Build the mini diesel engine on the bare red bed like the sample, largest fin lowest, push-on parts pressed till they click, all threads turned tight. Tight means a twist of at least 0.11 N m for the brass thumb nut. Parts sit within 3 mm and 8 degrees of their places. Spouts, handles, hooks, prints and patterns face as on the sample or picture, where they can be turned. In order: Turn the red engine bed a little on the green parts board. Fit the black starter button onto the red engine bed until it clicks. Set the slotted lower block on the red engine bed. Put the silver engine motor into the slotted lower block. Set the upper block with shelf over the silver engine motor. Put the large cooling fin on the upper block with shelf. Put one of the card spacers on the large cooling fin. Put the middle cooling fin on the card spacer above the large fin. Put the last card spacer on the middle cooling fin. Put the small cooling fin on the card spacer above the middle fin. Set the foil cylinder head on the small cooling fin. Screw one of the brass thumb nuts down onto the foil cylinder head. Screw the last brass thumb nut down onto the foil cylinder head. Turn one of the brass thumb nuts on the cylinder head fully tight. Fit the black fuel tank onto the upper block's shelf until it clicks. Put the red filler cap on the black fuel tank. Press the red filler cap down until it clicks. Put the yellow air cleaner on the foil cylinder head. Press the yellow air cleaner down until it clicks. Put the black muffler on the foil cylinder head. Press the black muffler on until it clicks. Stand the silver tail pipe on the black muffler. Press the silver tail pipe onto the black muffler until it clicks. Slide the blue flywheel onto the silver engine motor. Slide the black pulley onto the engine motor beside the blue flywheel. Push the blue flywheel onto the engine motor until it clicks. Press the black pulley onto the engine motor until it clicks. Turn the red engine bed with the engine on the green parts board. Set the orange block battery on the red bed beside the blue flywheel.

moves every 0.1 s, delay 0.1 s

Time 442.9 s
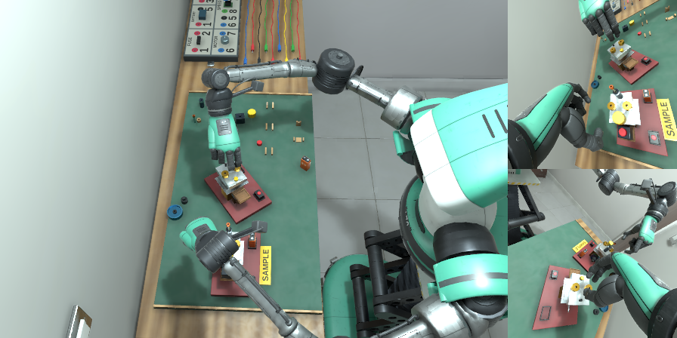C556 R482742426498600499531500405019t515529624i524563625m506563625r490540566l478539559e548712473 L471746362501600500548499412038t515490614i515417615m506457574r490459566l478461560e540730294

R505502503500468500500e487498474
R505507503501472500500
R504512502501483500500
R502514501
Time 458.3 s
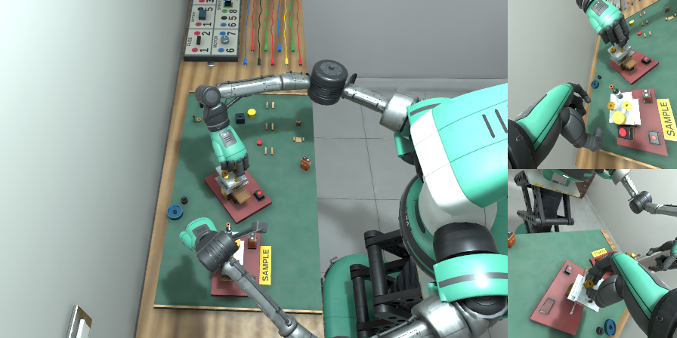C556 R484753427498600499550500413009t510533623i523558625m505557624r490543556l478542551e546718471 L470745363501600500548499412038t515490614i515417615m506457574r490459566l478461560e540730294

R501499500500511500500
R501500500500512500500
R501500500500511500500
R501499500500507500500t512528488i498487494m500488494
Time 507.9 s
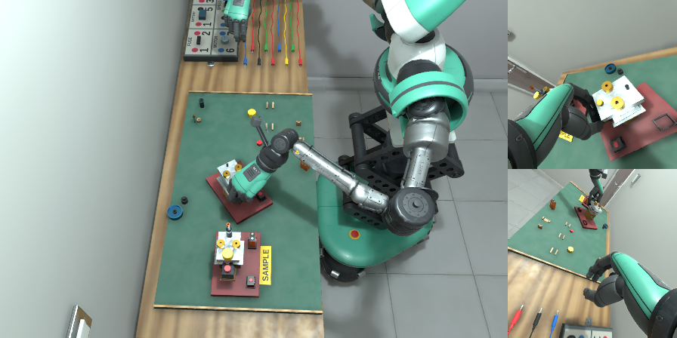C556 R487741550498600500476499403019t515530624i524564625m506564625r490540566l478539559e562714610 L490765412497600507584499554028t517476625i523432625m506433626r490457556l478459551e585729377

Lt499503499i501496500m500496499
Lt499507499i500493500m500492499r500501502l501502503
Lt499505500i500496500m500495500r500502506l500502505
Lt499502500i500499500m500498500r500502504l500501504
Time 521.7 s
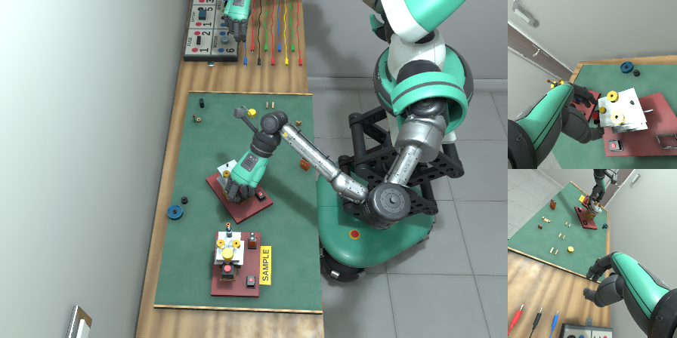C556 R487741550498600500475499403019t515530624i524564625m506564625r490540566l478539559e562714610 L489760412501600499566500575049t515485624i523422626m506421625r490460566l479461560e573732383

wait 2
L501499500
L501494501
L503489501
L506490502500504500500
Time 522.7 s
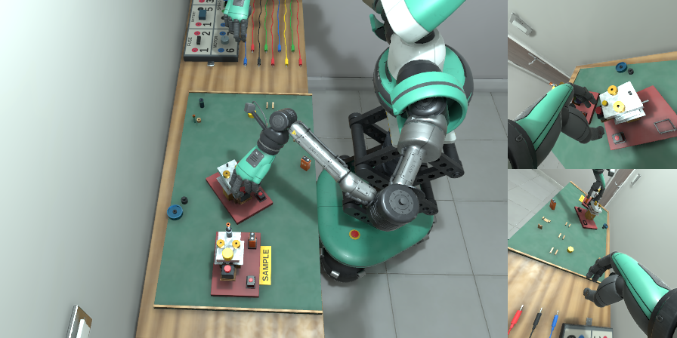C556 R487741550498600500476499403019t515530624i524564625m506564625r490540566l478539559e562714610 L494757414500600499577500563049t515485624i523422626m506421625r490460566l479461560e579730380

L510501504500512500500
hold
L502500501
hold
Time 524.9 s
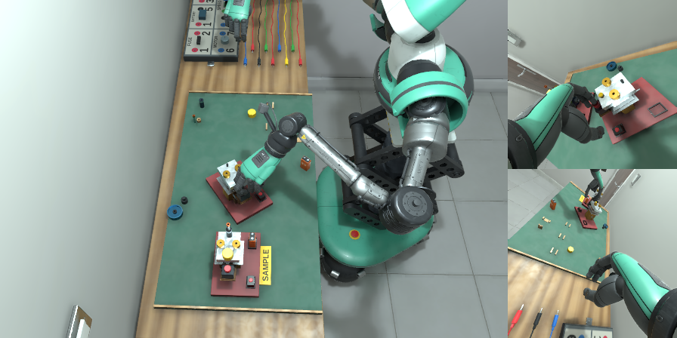C556 R487741550498600499475499403019t515530624i524564625m506564625r490540566l478539559e562714610 L496758415501600500584499554049t515485624i524421625m506421625r490460566l479461560e583729378

L500511499500500496500
L500512499500500496500
L501513499501500495500
L501514499i500500501
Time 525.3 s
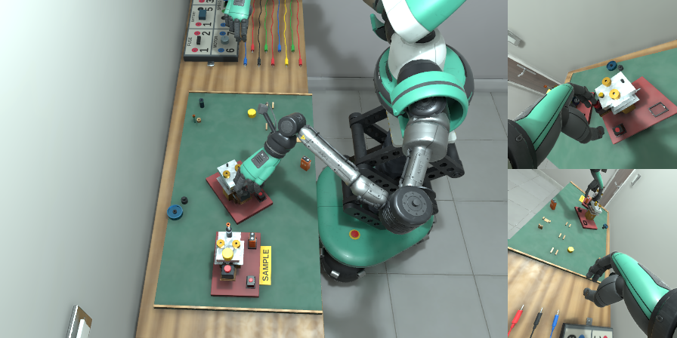C556 R487741550498600499475499403019t515530624i524564625m506564625r490540566l478539559e562714610 L496758415502600499584499554049t515485624i524422625m506421625r490460566l479461560e583729378

L501515499i499500501
hold
hold
L501517499501500494500
L501518499501500493500i499500502
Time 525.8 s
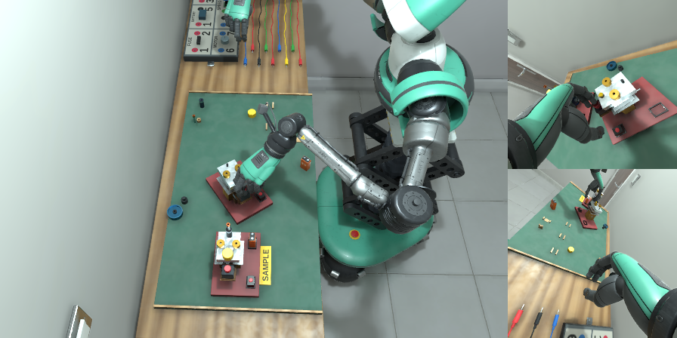C556 R487741550498600499475499403019t515530624i524564625m506564625r490540566l478539559e562714610 L496758415501600500584499554049t515485624i524422624m506421625r490460566l479461560e583729378

L502520499
L502522499501500493500i500499502
L502523498
hold
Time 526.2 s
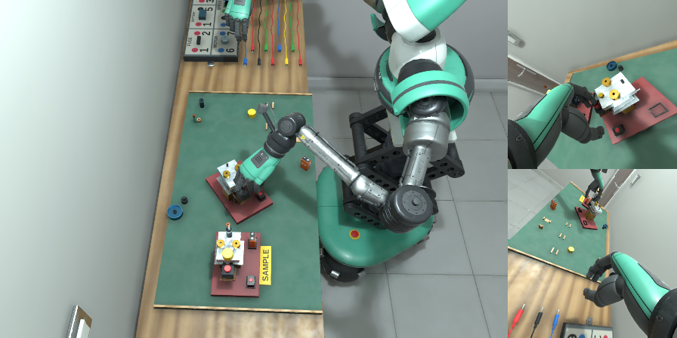C556 R488740551498600499475499403019t515530624i524564625m506564625r490540566l478539559e562714610 L496758415502600499584499554048t515485624i524422625m506421625r490460566l479461560e583729378

hold
hold
L501524498502501491500i499498502
L501525499
L501526499
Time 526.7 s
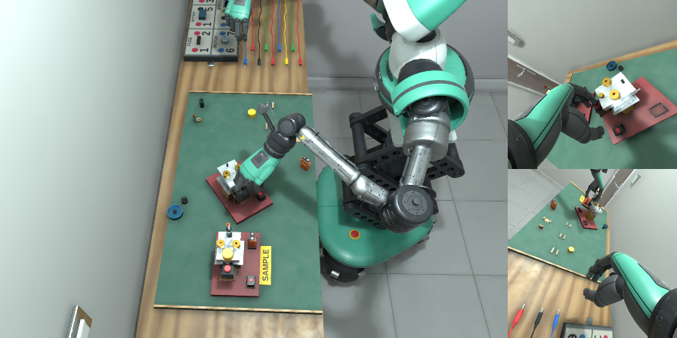C556 R488740551498600499475499403019t515530624i524564625m506564625r490540566l478539559e562714610 L496758415502600500584498554048t515485624i523423626m506421625r490460566l479461560e583729378

L501528498i500497501
L502528498502500491500
Li501496501
hold
Li500496502
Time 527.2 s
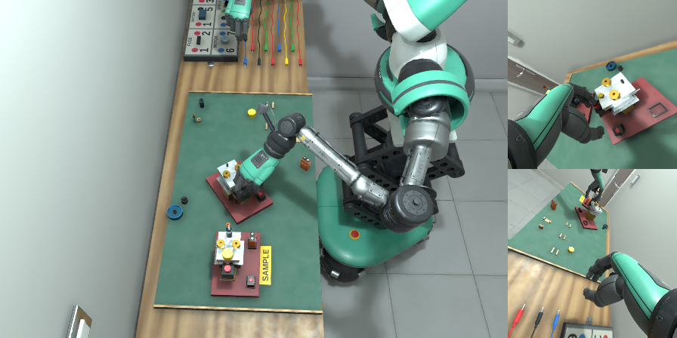C556 R488740551498600499475499403019t515530624i524564625m506564625r490540566l478539559e562714610 L496758415502600500584499554048t515485624i523423625m506421625r490460566l479461560e583729378

Li500496502
L501528499
L501529499
L501529498502500490500i501495502
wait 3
L502526499501500491500i501494502
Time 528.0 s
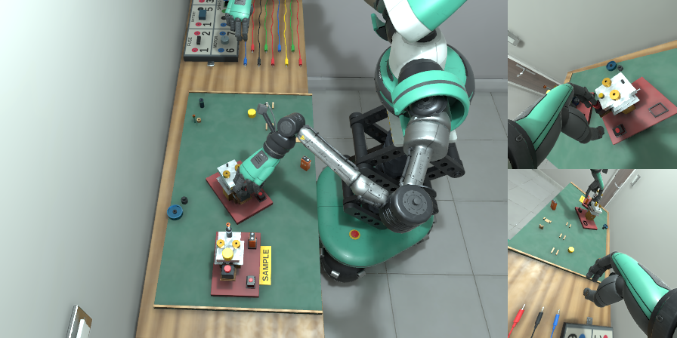C556 R488740551498600499476499403019t515530624i524564625m506564625r490540566l478539559e562714610 L496758415502600500584498554048t515485624i524423625m506421625r490460566l479461560e583729378

L502523499501500492500
L501521499501500493500i500494502
L501518499501500494500i500494501
L501515499501500495500
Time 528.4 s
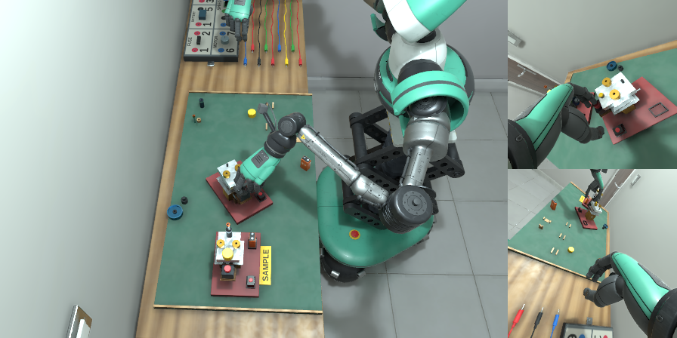C556 R488740551498600499476499403019t515530624i524564625m506564625r490540566l478539559e562714610 L496758415501600499584499554049t515485624i524422626m506421625r490460566l479461560e583729378

L501512499
L500509499501500496500
L500506499501500497500
L500503499501500498500
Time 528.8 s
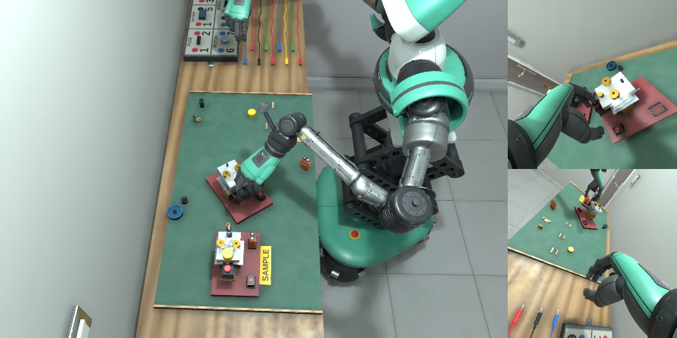C556 R487740550498600499476499403019t515530624i524564625m506564625r490540566l478539559e562714610 L496758415501600499584499554049t515485624i524420626m506421625r490460566l479461560e583729378

L500501500500499499500
L500498500500499500500i500497500
L500496500500500501500i500500499
L500496500i500503499
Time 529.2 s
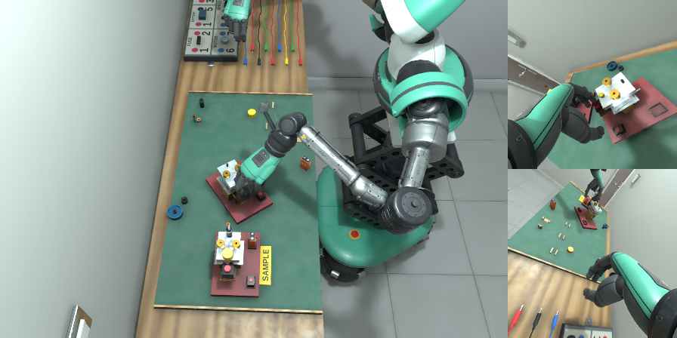C556 R487741550498600500476499403019t515530624i524564625m506564625r490540566l478539559e562714610 L496757415501600499584500554051t515485624i524417626m506421625r490460566l479461560e583729378

Li500504499
hold
Li500502500
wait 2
L501501500
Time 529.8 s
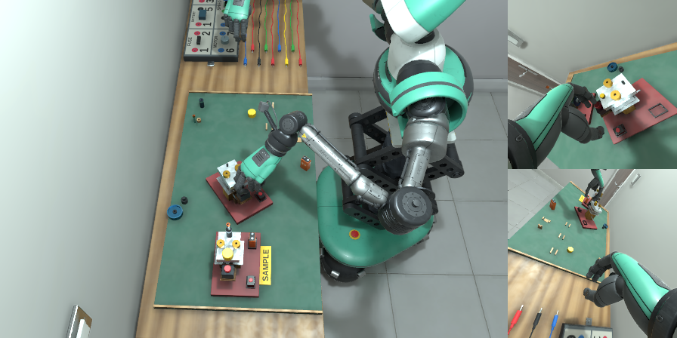C556 R487741550498600500475499403019t515530624i524564625m506564625r490540566l478539559e562714610 L496757415501600499584500554049t515485624i524422625m506421625r490460566l479461560e583729378

hold
hold
L500501500
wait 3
L500502500
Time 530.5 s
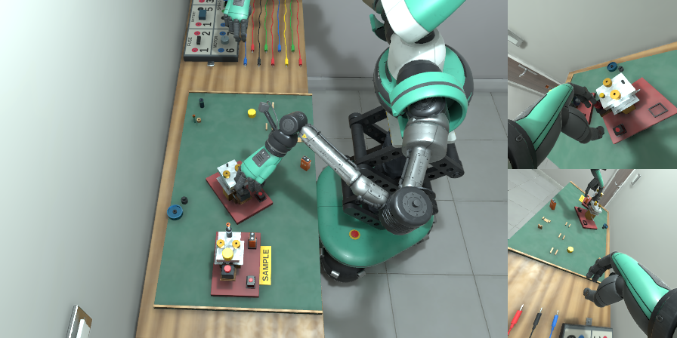C556 R487741550498600500475499403019t515530624i524564625m506564625r490540566l478539559e562714610 L496757415501600499584500554049t515485624i524422625m506421625r490460566l479461560e583729378

L500503500500500499500
L501504500
L501504500
L500500500
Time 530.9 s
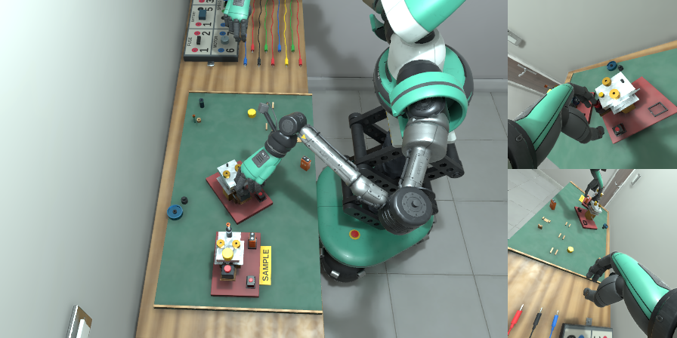C556 R487741550498600500475499403019t515530624i524564625m506564625r490540566l478539559e562714610 L497758415501600499584500554049t515485624i524421625m506421625r490460566l479461560e583729378

hold
hold
L500500500
hold
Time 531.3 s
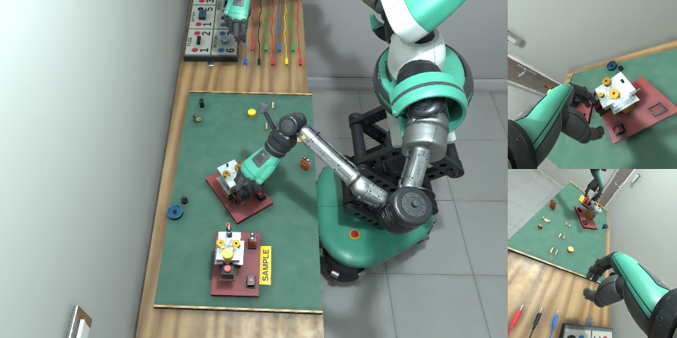C556 R487741550498600500475499403019t515530624i524564625m506564625r490540566l478539559e562714610 L496758415501600499584499554049t515485624i524421625m506421625r490460566l479461560e583729378

hold
hold
L500501499
L500503499501500499500
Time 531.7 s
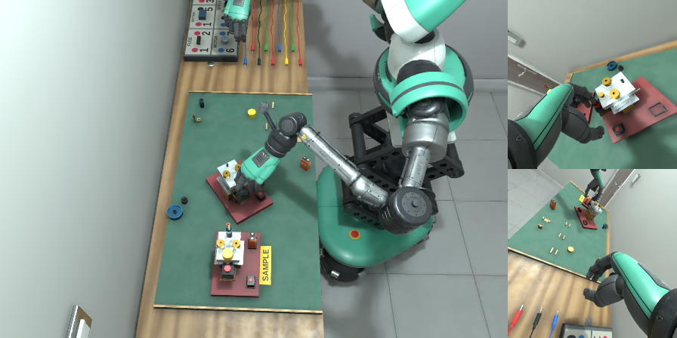C556 R487741550498600500475499403019t515530624i524564625m506564625r490540566l478539559e562714610 L496758415501600499584499554049t515485624i524422625m506421625r490460566l479461560e583729378

L501505499
L501506499500500498500
L501508499500500497500
L500509499
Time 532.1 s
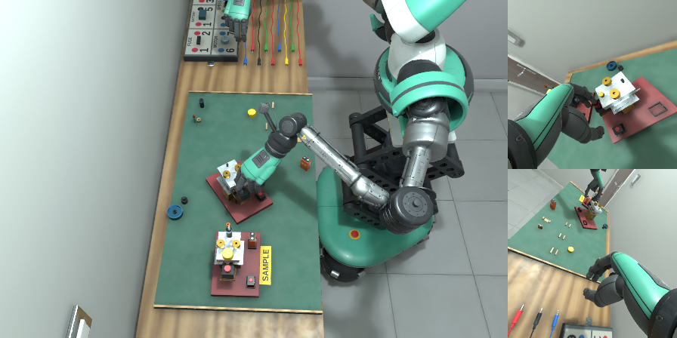C556 R487741550498600499475499403019t515530624i524564625m506564625r490540566l478539559e562714610 L497758415502600500584499554049t515485624i524422625m506421625r490460566l479461560e583729378

L500511499501500496500
L501512499
L501513499i499500501
L501515499500500495500
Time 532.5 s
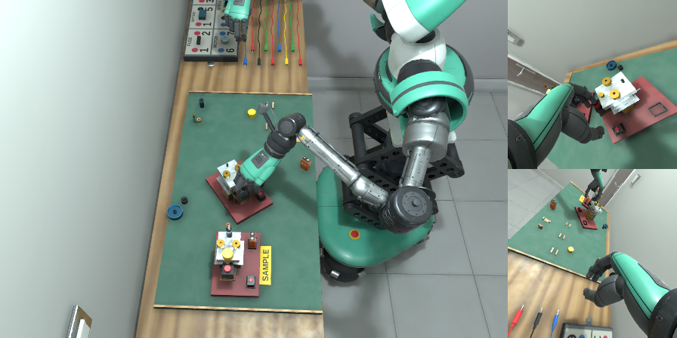C556 R487741550498600499475499403019t515530624i524564625m506564625r490540566l478539559e562714610 L496758415502600500584498554049t515485624i524422625m506421625r490460566l479461560e583729378

hold
hold
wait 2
L501517498501500494500
L501518498
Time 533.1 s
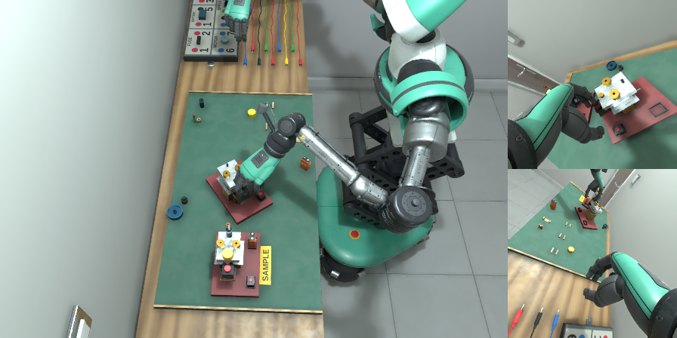C556 R487741550498600499475499403019t515530624i524564625m506564625r490540566l478539559e562714610 L496758415502600500584499554049t515485624i524422625m506421625r490460566l479461560e583729378

L501520498501500493500
L502522498
Li500499502
L502522498502500492500i500498502
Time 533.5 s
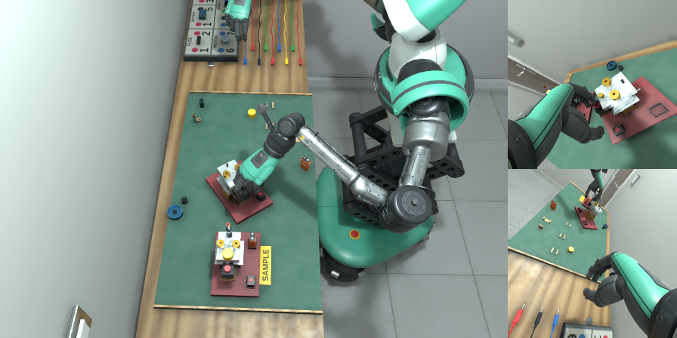C556 R488740551498600499475499403019t515530624i524564625m506564625r490540566l478539559e562714610 L496758415502600500584499554048t515485624i524423625m506421625r490460566l479461560e583729378

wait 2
L502523499
L501524499i500497502
L501526498501501492500
L501526498501501491500
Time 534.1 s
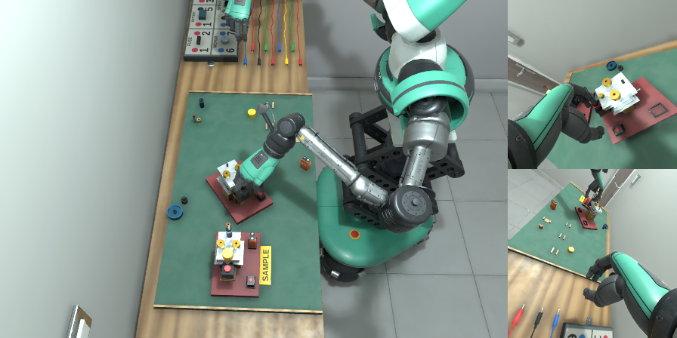C556 R488740551498600499476499403019t515530624i524564625m506564625r490540566l478539559e562714610 L496758415502600500584498554048t515485624i523424625m506421625r490460566l479461560e582730378

L502527499
L502527499i500495502
hold
Li501494501
hold
L501528498
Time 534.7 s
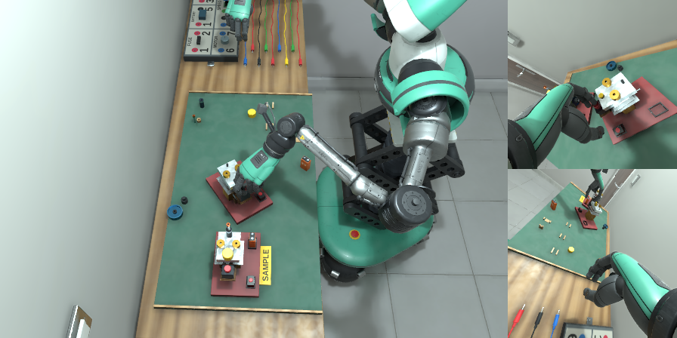C556 R488740551498600499476499403019t515530624i524564625m506564625r490540566l478539559e562714610 L496758415502600500584498554048t515485624i523423625m506421625r490460566l479461560e582730378

L501528498502500491500i501494502
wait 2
R496501497 L502525499i501493502
L502523499501500492500i501492502
L501520499501500493500
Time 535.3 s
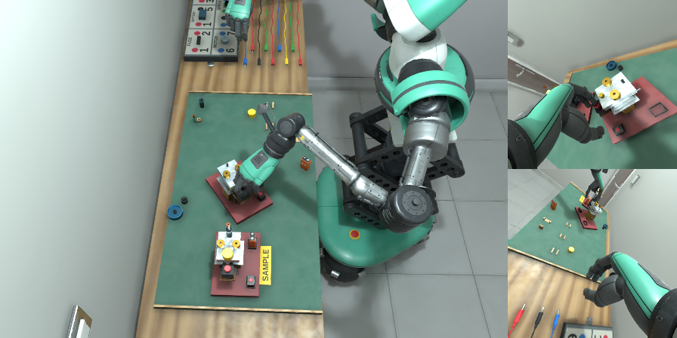C556 R488740551498600499475499403019t515530624i524564625m506564625r490540566l478539559e562714610 L496758415502600500584498554048t515485624i524422625m506421625r490460566l479461560e582730378

L501517499501500494500
L501514499501500495500
L501512499501500496500
L500509499
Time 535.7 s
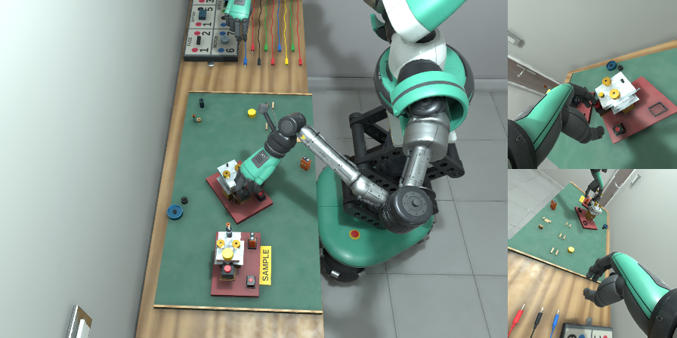C556 R487740550498600499476499403019t515530624i524564625m506564625r490540566l478539559e562714610 L496758415502600500584499554049t515485624i524421626m506421625r490460566l479461560e583729378

L500506499501500497500
L500503499500500498500
L500501500500500499500i500495500
L500498500500499500500
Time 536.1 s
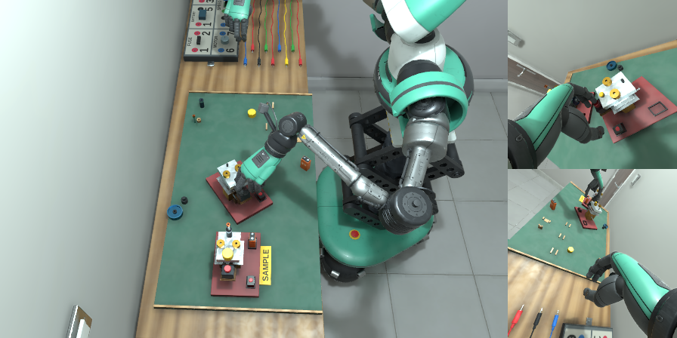C556 R487740550498600500475499403019t515530624i524564625m506564625r490540566l478539559e562714610 L497758415502600500584498554051t515485624i524417627m506421625r490460566l479461560e583729378

L500496500i499501499
L501495500500500501500i500504499
Li500505499
hold
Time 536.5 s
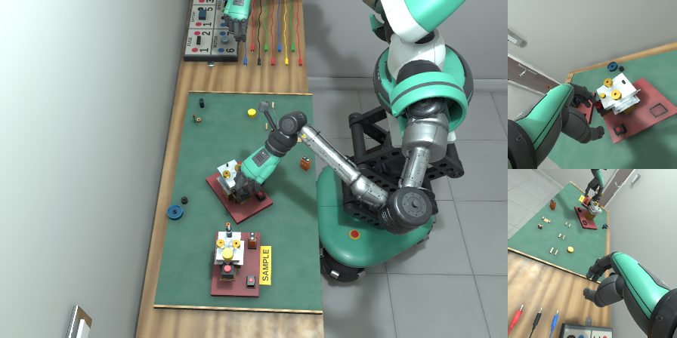C556 R487740550498600500476499403019t515530624i524564625m506564625r490540566l478539559e562714610 L497756415501600500584499554050t515485624i524420626m506421625r490460566l479461560e583729378

L500501500
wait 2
L502501501
L504502501
L504502501
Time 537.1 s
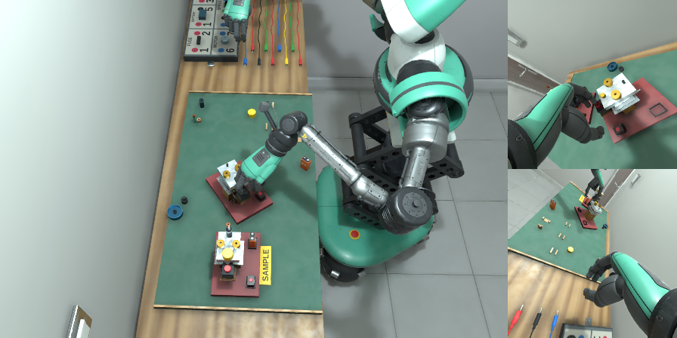C556 R487740550498600500475499403019t515530624i524564625m506564625r490540566l478539559e562714610 L497757415501600500584499554049t515485624i524421625m506421625r490460566l479461560e584729378

hold
hold
hold
L500501500
L500503500
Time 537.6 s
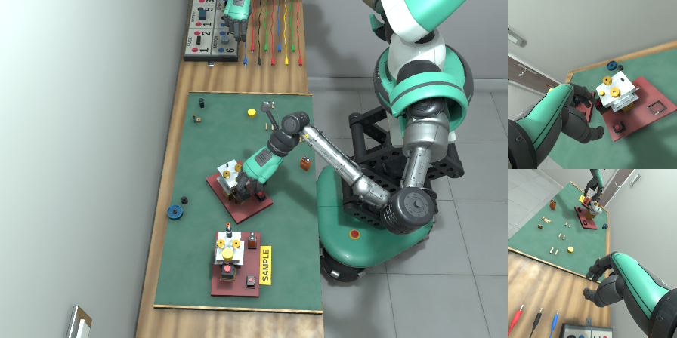C556 R487741550498600500475499403019t515530624i524564625m506564625r490540566l478539559e562714610 L498757415501600500584499554049t515485624i524421625m506421625r490460566l479461560e584729377

L500504500
L500504500
L500504500
L500500500500500500500
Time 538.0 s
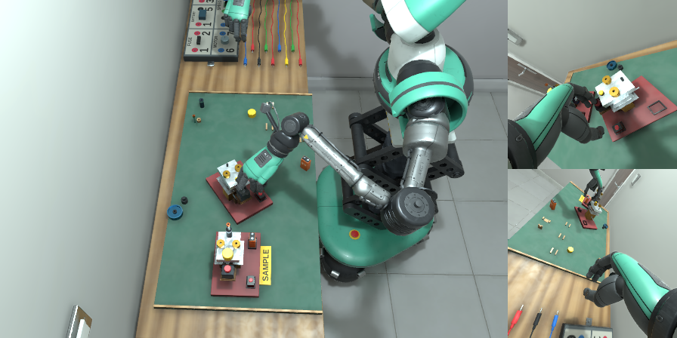C556 R487740550498600500476499403019t515530624i524564625m506564625r490540566l478539559e562714610 L498758415500600500584500554049t515485624i524422625m506421625r490460566l479461560e584729377

hold
hold
hold
hold
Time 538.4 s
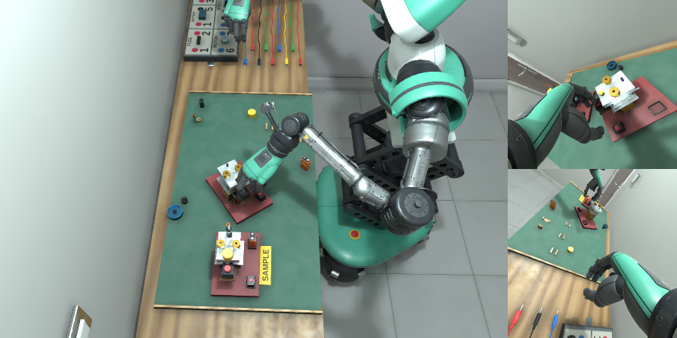C556 R487741550498600500476499403019t515530624i524564625m506564625r490540566l478539559e562714610 L498758415500600500584500554049t515485624i524422625m506421625r490460566l479461560e584729377

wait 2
L500501500i500501500
L500503500500500499500
L501505499500500498500
L501506499
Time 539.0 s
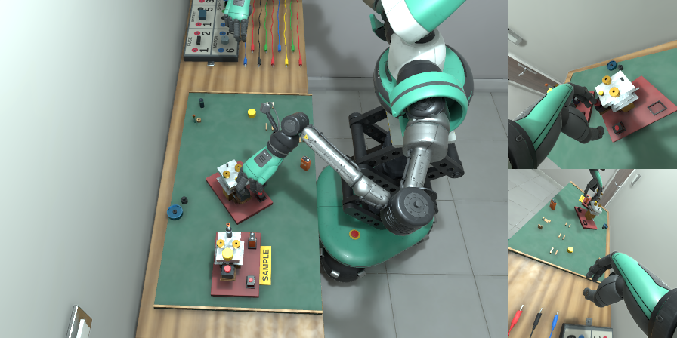C556 R487740550498600499475499403019t515530624i524564625m506564625r490540566l478539559e562714610 L498758415501600500584499554049t515485624i524422625m506421625r490460566l479461560e584729377

L501508499501500497500
L500509499
L500511499501500496500i499501501
L501513499
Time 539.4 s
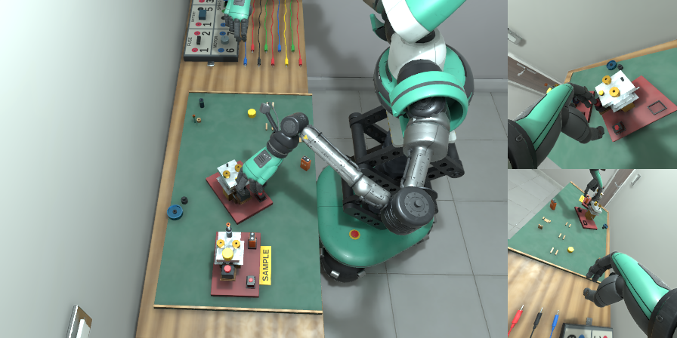C556 R487740550498600499475499403019t515530624i524564625m506564625r490540566l478539559e562714610 L497758415501600500584499554049t515485624i524422625m506421625r490460566l479461560e584729378

L501514499500500495500i499500501
L501516498500500494500
hold
hold
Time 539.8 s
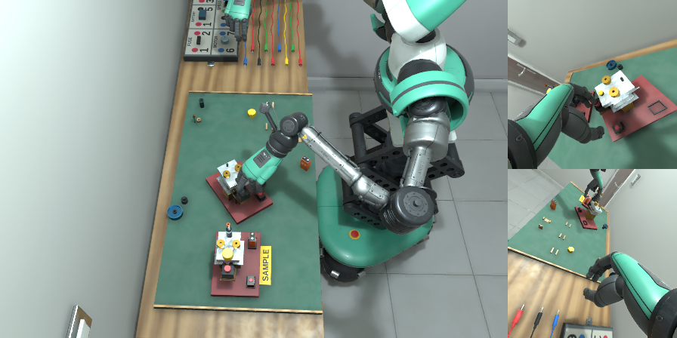C556 R487741551498600499475499403019t515530624i524564625m506564625r490540566l478539559e562714610 L497758415502600500584499554049t515485624i524422625m506421625r490460566l479461560e584729378

L502515498501500495500
hold
Li499499501
L502512499501500495500
L502510499501500496500
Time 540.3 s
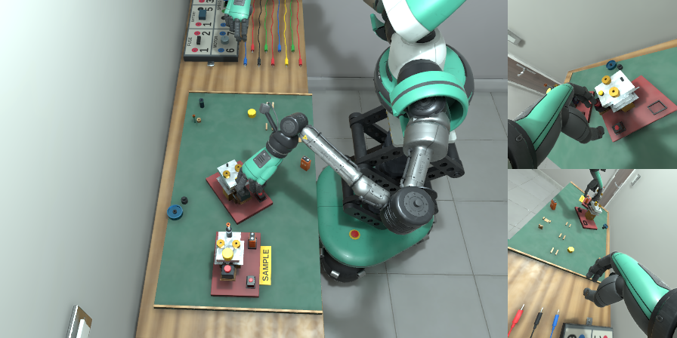C556 R487741550498600499475499403019t515530624i524564625m506564625r490540566l478539559e562714610 L498758415502600500584499554049t515485624i524421625m506421625r490460566l479461560e584729378

L501507499500500497500
L501505499500500498500
L501502499500499498500
L501500499500499499500i500500501
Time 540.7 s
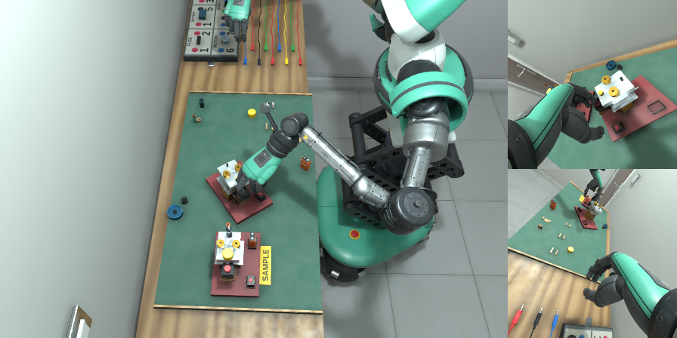C556 R487741550498600499476499403019t515530624i524564625m506564625r490540566l478539559e562714610 L498758415501600500584499554049t515485624i523421626m506421625r490460566l479461560e584729378

L501497499500499500500i500501501
L501495500500500501500i500501500
hold
Li500500499
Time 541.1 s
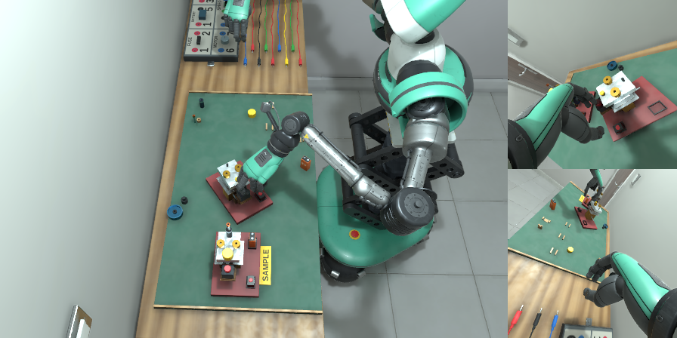C556 R487740550498600500476499403019t515530624i524564625m506564625r490540566l478539559e562714610 L498757415500600500584500554049t515485624i523422626m506421625r490460566l479461560e584729377

hold
R500500500
L500498500
L500491500
L500483503
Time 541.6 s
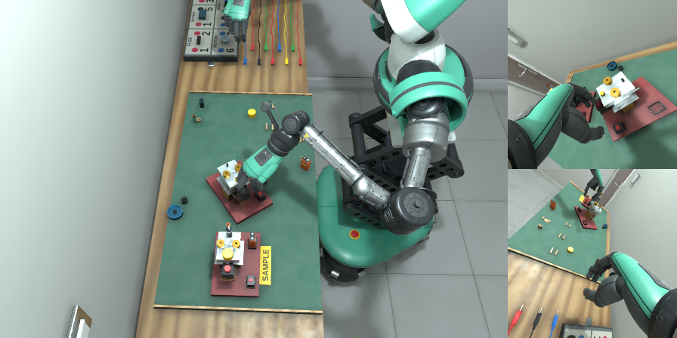C556 R487740550498600500475499403019t515530624i524564625m506564625r490540566l478539559e562714610 L498755415501600500584499554049t515485624i523422626m506421625r490460566l479461560e584729378

L500479513
L499479525500501500500
L499488541500503500500
L498498553500505500500
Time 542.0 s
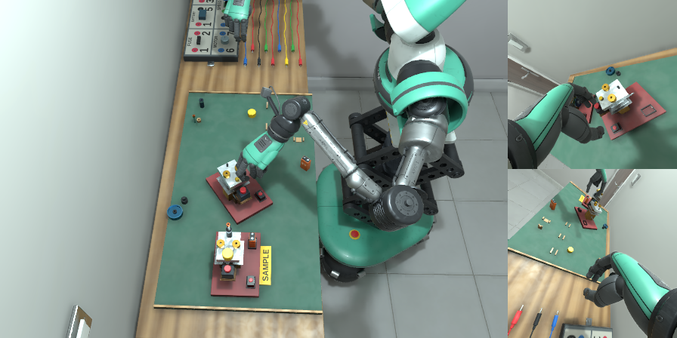C556 R487740550498600500475499403019t515530624i524564625m506564625r490540566l478539559e562714610 L497748425500600500585500553049t515485624i523422626m506421625r490460566l479461560e575730382

L498507561500507500500e464509524
L498512562500508500500
L499514563500508500500
L499514563500508500500e467505532
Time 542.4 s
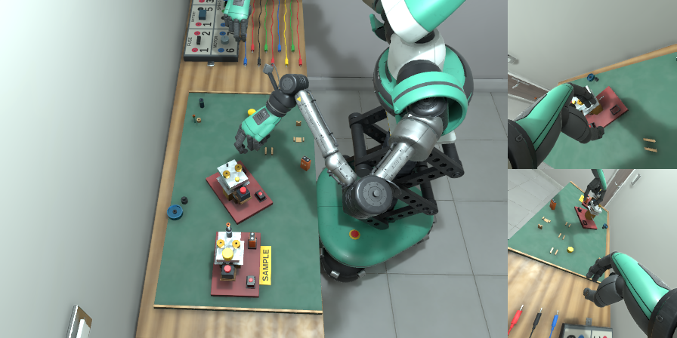C556 R487740550498600500476499403019t515530624i524564625m506564625r490540566l478539559e562714610 L497752450501600499590500544049t515485624i523422626m506421625r490460566l479461560e560735393

L498513563500508500500e469498533
L498514562500508500500e471500536
L498514562500508500500e473505540
L499515562501508500500e476507542
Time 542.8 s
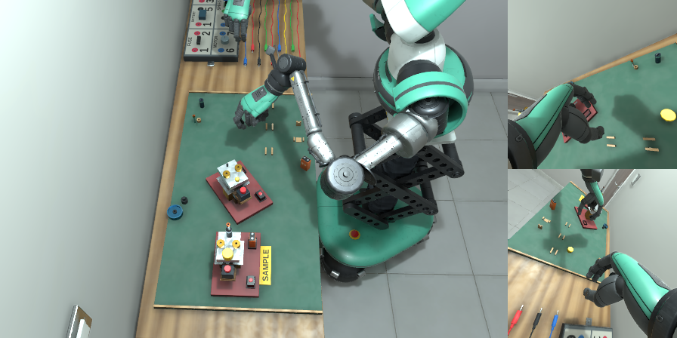C556 R487741550498600500475499403019t515530624i524564625m506564625r490540566l478539559e562714610 L496758476501600499594500533049t515485624i523422626m506421625r490460566l479461560e548735408

L499518560501508500500e480507542
L499523557501507500500e485509540
L499528546500505500500e490511533
L499531533e496512524
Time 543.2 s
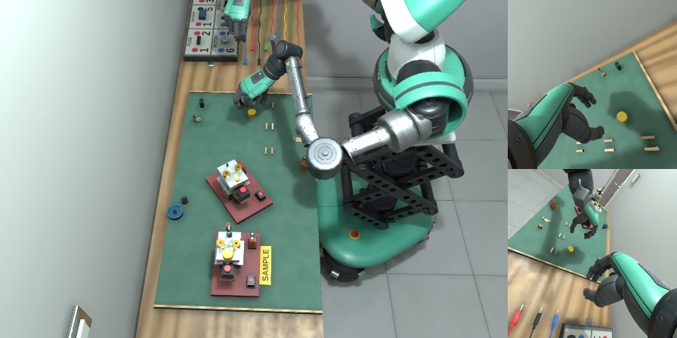C556 R487740550498600500476499403019t515530624i524564625m506564625r490540566l478539559e562714610 L495767499501600499597499524049t515485624i523422626m506421625r490460566l479461560e541738425

L499530516e500512511
L500522505
L501513500
hold
